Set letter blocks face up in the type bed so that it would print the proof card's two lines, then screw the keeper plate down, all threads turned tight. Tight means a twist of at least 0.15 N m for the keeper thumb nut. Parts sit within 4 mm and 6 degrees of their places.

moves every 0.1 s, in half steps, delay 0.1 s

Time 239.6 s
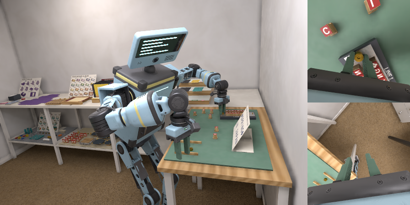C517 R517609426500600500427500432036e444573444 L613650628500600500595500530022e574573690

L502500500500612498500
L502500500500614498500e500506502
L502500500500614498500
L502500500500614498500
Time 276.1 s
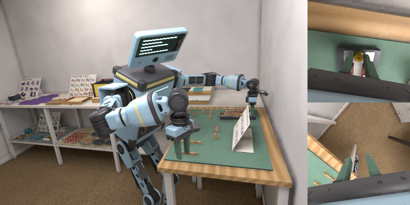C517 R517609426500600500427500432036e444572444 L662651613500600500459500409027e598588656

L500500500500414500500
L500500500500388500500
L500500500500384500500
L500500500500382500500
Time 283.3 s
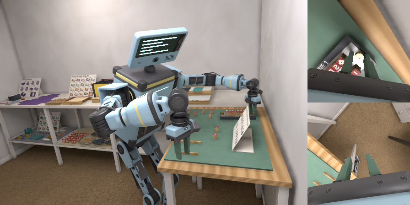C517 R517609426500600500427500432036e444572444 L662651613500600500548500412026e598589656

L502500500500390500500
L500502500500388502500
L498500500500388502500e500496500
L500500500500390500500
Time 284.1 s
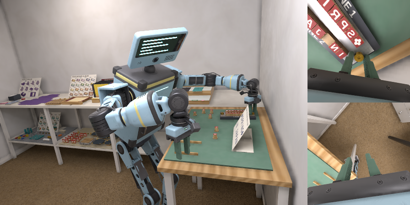C517 R517609426500600500427500432036e444572444 L662651613500600500582500558026e598590656

L500500500500390502500
L500500500500388502500
L500500500500390500500
L500500500500392500500e500496502
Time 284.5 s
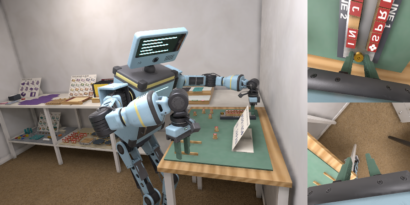C517 R517609426500600500427500432036e444572444 L662651613500600500512500599026e598590655

L500500502500426500500
L500498500500472500474
hold
L500500500500500500500
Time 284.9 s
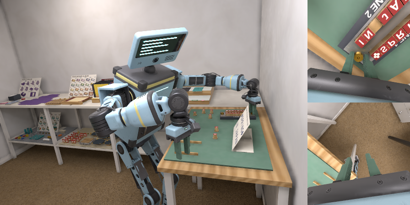C517 R517609426500600500427500432036e445573444 L662650613500600501479500598021e598590656

hold
L500500500500504500500
L500500500500538500500
L500500500500584500500
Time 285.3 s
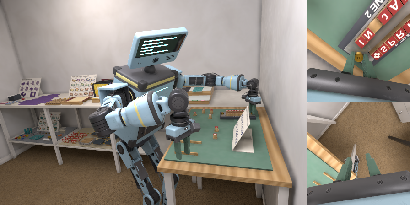C517 R517609426500600500427500432036e445573444 L662650613500600500491500600020e598590656

L500500500500608500500
L500502500500612500500
L500502500500612498500
L500502500500614498500
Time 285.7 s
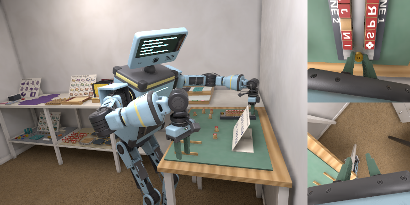C517 R517609426500600500427500432036e445573444 L662650613500600500567500574020e598590656

L500502500500614498500
L500502500502612500500
L500502500501612498500
L500502498500612498500
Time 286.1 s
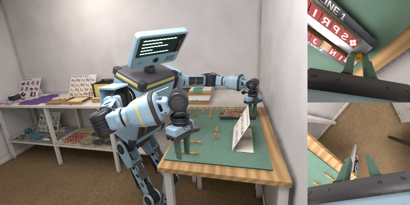C517 R517609426500600500427500432036e445573444 L662651613500600500600500497020e598590656

L500502498500612500500e500492500
L500502498500614500500
L498502500500614498500
L498502500500612498500
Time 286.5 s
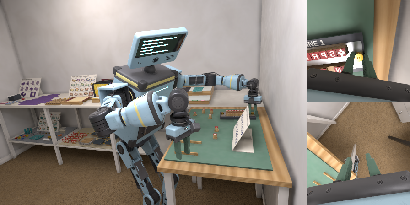C517 R517609426500600500427500432036e444573444 L662651613500600500565500424022e598589656

L500500500502578500500
L500500500502532500500
hold
hold
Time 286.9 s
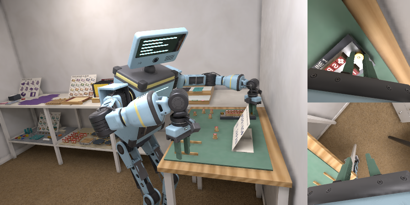C517 R517609426500600500427500432036e445573444 L662651613500600500534500406021e598589656

hold
hold
L500500502
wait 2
L500500502500528500500
L500500502500552500500
L500500502500538500500
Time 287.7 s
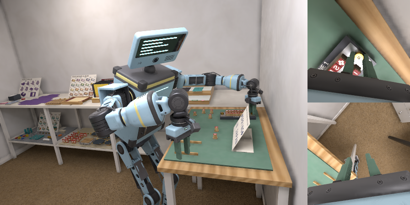C517 R517609426500600500427500432036e444573444 L662651613500600500516500401021e598589656

L500500500500516500500
hold
hold
L499500502500504500510
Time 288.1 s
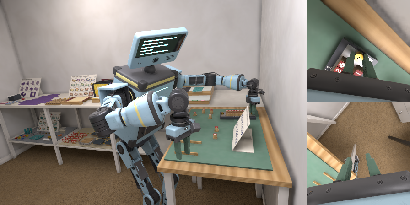C517 R517609426500600500427500432036e445573444 L662651613500600500510500401021e598589656

L499500502500502500506
L500500500500502500500
hold
hold
